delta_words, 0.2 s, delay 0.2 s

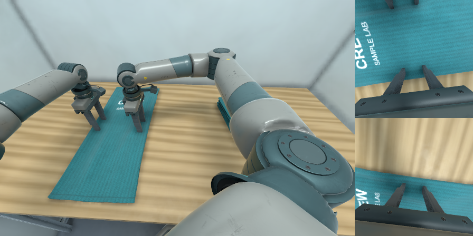R -173 514 463, 0 100 0, -4 0 -100, 58. L -374 513 473, -1 100 -1, -5 -1 -100, 59. Base. Head -42 45. Camera 537, 0 71 70, 100 0 0

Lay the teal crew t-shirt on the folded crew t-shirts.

R down 4 L down 4 B500500500 E501500
